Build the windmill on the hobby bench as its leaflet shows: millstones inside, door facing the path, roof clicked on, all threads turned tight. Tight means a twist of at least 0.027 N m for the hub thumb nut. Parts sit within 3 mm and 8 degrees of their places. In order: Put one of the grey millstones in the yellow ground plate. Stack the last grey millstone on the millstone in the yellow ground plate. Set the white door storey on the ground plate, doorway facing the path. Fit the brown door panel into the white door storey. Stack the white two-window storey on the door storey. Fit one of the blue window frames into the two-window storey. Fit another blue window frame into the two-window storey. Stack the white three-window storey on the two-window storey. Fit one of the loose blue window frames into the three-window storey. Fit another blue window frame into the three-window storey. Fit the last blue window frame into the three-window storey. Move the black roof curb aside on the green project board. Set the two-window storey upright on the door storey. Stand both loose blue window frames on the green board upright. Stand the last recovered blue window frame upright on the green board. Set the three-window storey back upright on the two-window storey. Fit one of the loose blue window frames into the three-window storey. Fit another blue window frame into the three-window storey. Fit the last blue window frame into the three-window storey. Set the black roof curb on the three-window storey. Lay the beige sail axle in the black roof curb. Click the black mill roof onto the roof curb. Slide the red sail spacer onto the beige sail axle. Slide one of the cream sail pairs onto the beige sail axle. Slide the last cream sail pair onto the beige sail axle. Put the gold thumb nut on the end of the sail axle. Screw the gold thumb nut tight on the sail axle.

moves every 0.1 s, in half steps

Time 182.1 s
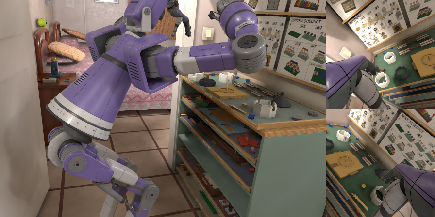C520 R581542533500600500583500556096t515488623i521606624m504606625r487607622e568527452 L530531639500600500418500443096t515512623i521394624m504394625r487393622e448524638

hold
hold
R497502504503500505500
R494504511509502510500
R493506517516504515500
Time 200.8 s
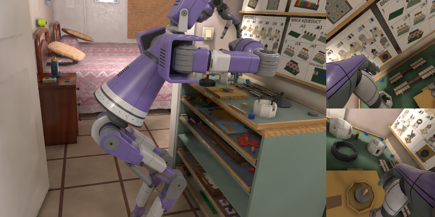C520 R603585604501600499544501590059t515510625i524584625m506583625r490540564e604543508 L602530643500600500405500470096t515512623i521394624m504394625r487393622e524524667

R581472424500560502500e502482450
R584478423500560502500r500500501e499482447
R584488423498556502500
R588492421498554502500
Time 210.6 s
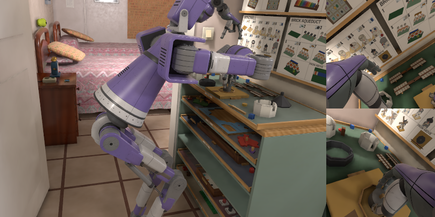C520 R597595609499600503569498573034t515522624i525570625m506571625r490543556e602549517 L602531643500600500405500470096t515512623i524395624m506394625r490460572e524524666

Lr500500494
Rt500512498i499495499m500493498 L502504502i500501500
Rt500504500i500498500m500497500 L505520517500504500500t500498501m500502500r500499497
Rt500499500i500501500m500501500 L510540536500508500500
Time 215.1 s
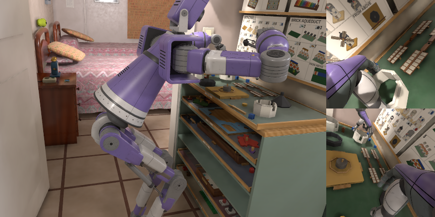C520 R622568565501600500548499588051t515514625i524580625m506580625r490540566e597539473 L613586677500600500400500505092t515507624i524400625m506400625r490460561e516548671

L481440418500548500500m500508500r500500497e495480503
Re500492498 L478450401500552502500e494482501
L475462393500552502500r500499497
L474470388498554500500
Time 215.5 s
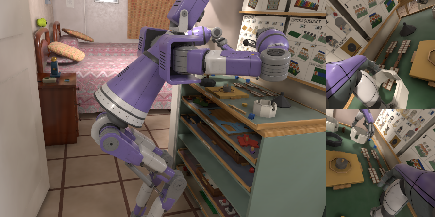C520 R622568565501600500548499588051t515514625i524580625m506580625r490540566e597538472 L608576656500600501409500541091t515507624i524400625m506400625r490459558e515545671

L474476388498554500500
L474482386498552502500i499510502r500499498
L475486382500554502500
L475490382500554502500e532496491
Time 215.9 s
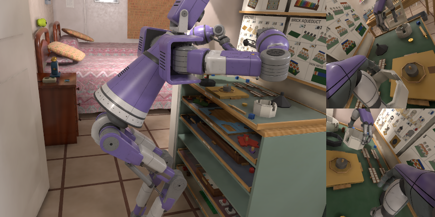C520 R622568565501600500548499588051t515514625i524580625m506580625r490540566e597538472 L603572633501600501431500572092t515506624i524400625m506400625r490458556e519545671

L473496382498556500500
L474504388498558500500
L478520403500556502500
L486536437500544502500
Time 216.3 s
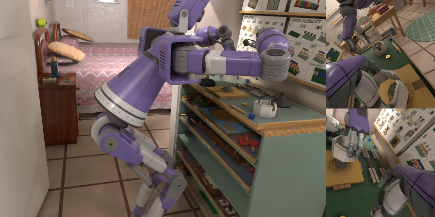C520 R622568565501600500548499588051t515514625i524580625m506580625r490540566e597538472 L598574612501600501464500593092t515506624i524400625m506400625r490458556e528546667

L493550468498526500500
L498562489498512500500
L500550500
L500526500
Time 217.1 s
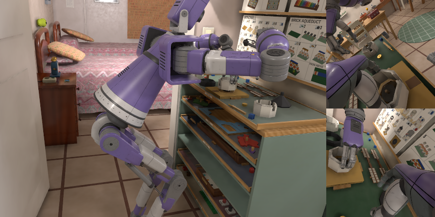C520 R622568565501600500548499588051t515514625i524580625m506580625r490540566e597538472 L597585609501600500472501596092t516507624i524400625m506400625r490457556e529552666

L502512500500498502500
L502516500
L502512500
L500508500
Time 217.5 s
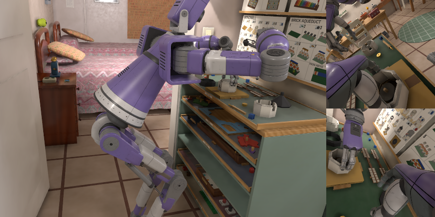C520 R622568565501600500548499588051t515514625i524580625m506580625r490540566e597538472 L597588609500600499471500596092t516507625i524400625m506400625r490457556e529553666

L500508500t500481502m500508501e500496500
L500506500
L500502500
hold
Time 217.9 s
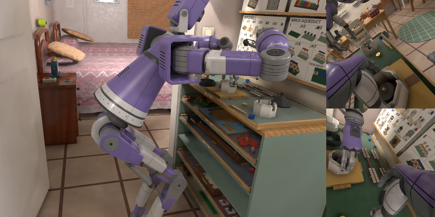C520 R622568565501600500548499588051t515514625i524580625m506580625r490540566e597538472 L597589609500600500471500596092t516506624i524400625m506400625r490457556e529553666

hold
R489496470 Lt499486502i500508501m500506500
R478494438 Lt500496501i500503501m500502500
R470490412500498500500 Lt500501500i500499500m500499500
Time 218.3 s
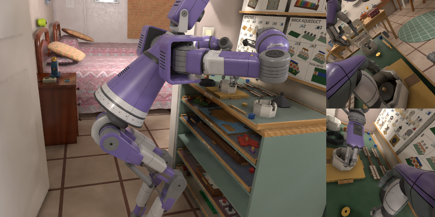C520 R619567557501600500548499588051t515514625i524580625m506580625r490540566e595539467 L597589609500600500471500596093t516507624i524399625m506399625r490457556e529553666

R465488403 L500498500t500501500m500499500
R467490407 L500480500t500501500i500498500m500498500
R472492424 L500462502500498500500t500501500i500498500m500498500
R483496457 L499454516501486504500t500502499i500497499m500497500
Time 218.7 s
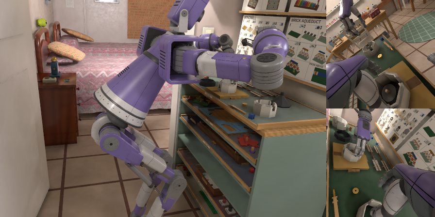C520 R612565540501600501547499588051t515514625i524580625m506580625r490540566e583539450 L597584610500600500469500595096t516509624i524396625m506397625r490457556e529551666

R493498483 L498456534502474511500i500499500m500498500r500502504
L497464566502460514500t499501500r500503506
L495474592501452518500t499501500r500503507
L492484608503450519500r500501506e455478517
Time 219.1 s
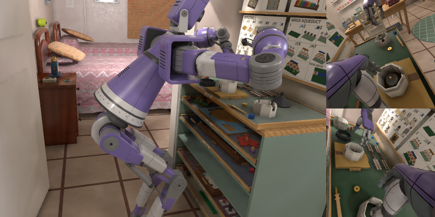C520 R612565539501600500547499588051t515514625i524580625m506580625r490540566e581540449 L596577625488599499443494582096t515511623i524395625m506395625r490460562e524547669

L492492608503454519500r500500504
L494498610503454517500
L493502614503454517500r500500501
L492502612503454517500r500500501
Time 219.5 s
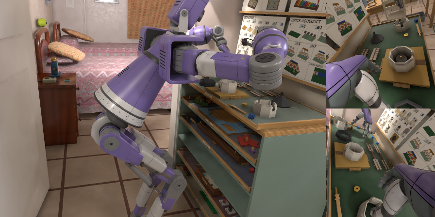C520 R612565539501600500547500588051t515514625i524580625m506580625r490540566e581539449 L594577648477597495421484559096t515511623i524395625m506395625r490460565e517545671

L492502610503454517500
L494504612503452519500e494484501
Re500496500 L492506608503452519500e504486499
L493506590505454517500e509494497
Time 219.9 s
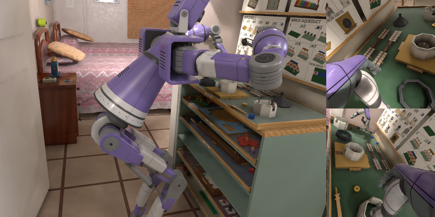C520 R612565539501600500547500588051t515514625i524580625m506580625r490540566e582539449 L592577670468594486408472528096t515511623i524395625m506395625r490460566e516542671

L496506562504460515500e511494498
L499504532503476509500
hold
L500500500502500500500
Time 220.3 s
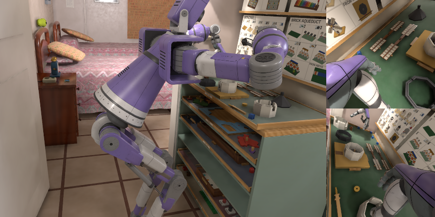C520 R612565539501600500547500588051t515514625i524580625m506580625r490540566e581539449 L592578676465592482407467514096t515511623i524395625m506395625r490460566e518542671

hold
Lt500498501i500503501m500503500
L501504506t500492501i500508501m500508500
L498506514t500488501i500512501m500512500
L496510524t500488501i500510500m500512500
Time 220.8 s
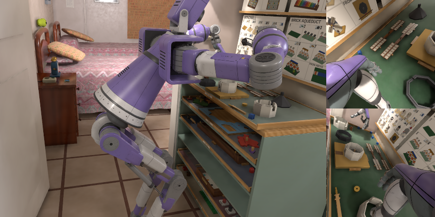C520 R612565539501600500547500588051t515514625i524580625m506580625r490540566e581539449 L592579678465592483407467514087t515505624i524404626m506403625r490460566e518542671

L493512527i500509499m500512500
L495516532t500496499i500509500m500512500
L492518535t500498498i500510500m500512500
L492518535t500494499i500512500m500512500
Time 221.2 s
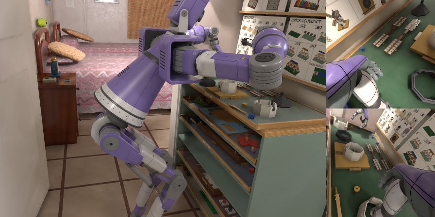C520 R612565539501600500547500588051t515514625i524580625m506580625r490540566e581539449 L590582684465592483407467514064t515496625i524416626m506418625r490460566e519543671

L492516535t500491500i500511500m500512500
L493516531t500489500i500512500m500512500
L494516525t500489500m500505500
L494516521502500500500t500490500i500507500m500505500
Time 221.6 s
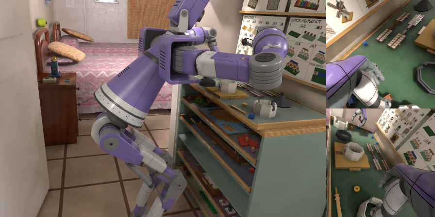C520 R612565539501600500547500588051t515514625i524580625m506580625r490540566e581539449 L589585690465592483407467514042t515486625i524428626m506431625r490460566e520544670

L493516515t500489500
L494516509t500499499i500503499
L493514505t500494499i499505499m500504499r500500498
L494514501t500496500i500501500m500500499r500499500
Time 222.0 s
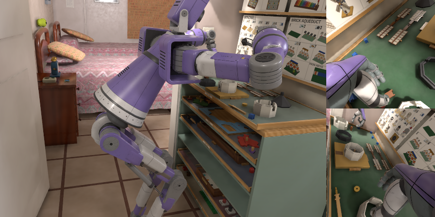C520 R612565539501600500547500588051t515514625i524580625m506580625r490540566e581539449 L588588693465592483407467514028t515477624i524434625m506434625r490460566e520545670

L494516499t500494499i500502500m500502499
L496510497t499500500i500498500m500498500r500500501
Lt499500500m500499501
L500500500
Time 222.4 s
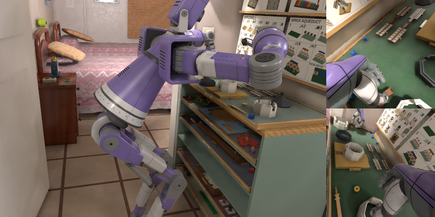C520 R612565539501600500547500588051t515514625i524580625m506580625r490540566e581539449 L587590693465592483407467514024t515473624i524435625m506434625r490460566e519546671

hold
L500504500i500499500
L492518497t500499500i500500501
L487532494
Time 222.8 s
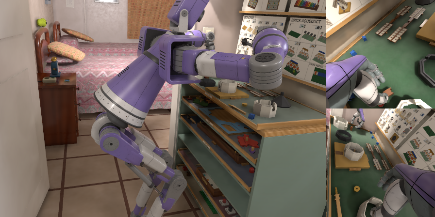C520 R612565539501600500547500588051t515514625i524580625m506580625r490540566e581539449 L586592692465592483407467514024t515473624i524433625m506434625r490460566e518546671

L485536493i500501500
L487532494
L492520497
L498508500498500502500
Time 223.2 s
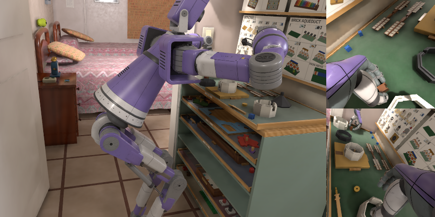C520 R612565539501600500547500588051t515514625i524580625m506580625r490540566e581539449 L584598691465592483407467514023t515472624i523434625m506434625r490460566e514549672

L500500500
L500498498500500500500
hold
L500500500
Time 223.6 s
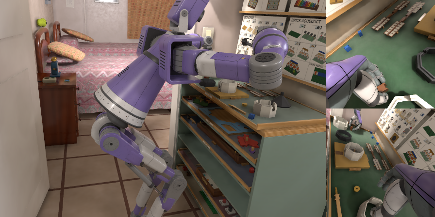C520 R612565539501600500547500588051t515514625i524580625m506580625r490540566e581539449 L584598691464592483407466514023t515472624i523434625m506434625r490460566e514549672

Lt500498500i500502500m500503500
Lt500496500i500505500m500505500
Lt500496500m500505500
Lt500496500i500505500m500506500
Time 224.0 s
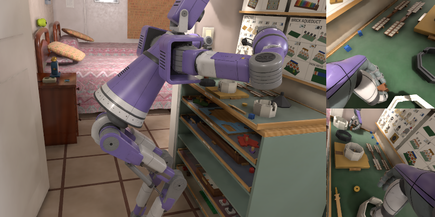C520 R612565539501600500547500588051t515514625i524580625m506580625r490540566e581539449 L584598691464592483407466514016t515469624i524439625m506438626r490460566e514549672

Lt500496500i500505500m500506500
Lt500501500i500505500m500506500
Lt500497499i500501499m500502499
Lt501492498i499502499m500502498r500500499
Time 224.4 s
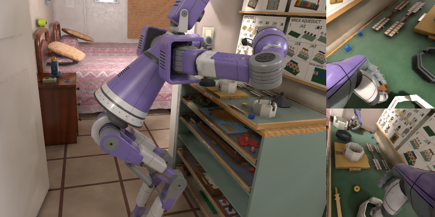C520 R612565539501600500547500588051t515514625i524580625m506580625r490540566e581539449 L584598691464592483407466514013t515470625i524442625m506442626r490460566e514549672

Lt501486496i499502498m500503497r500500497
Li499504498m500505497
L502496500i499506498m499506497r500500497
L508480501500502500500m499507497r500500497
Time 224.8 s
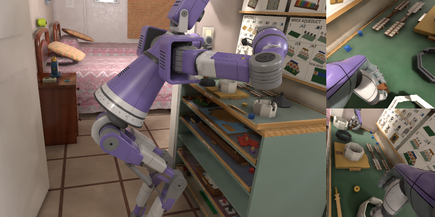C520 R612565539501600500547500588051t515514625i524580625m506580625r490540566e581539449 L584598691464592483407466514011t515467624i523440625m506441625r490460563e514549671

L514458498500510500500e527478496
L521436483498530502500r500500497
L522420465496548501500
L519418448493558503500r500499497
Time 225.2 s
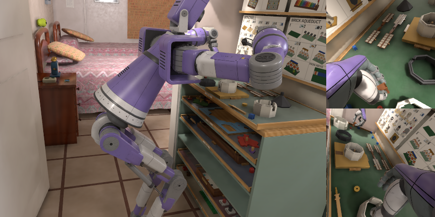C520 R612565539501600500547500588051t515514625i524580625m506580625r490540566e581539449 L588584687461591490413467537011t515467624i523441625m506441625r490460559e522544669

L516416442493560503500
L513420435493562503500
L509426435493560503500r500499498
L507430434493558503500
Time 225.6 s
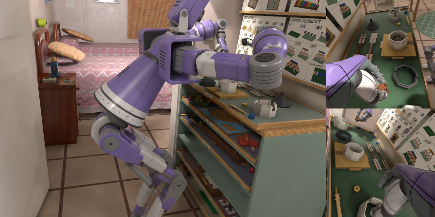C520 R612565539501600500547500588051t515514625i524580625m506580625r490540566e581539449 L590567674458591504438468572011t515467624i523441625m506441625r490458557e533537665

Re500500498 L505438436493556503500e532454477
L503442434491558503500e520434475
R500500500 L499444433491558503500e512426474
L498446429492558501500e513424472
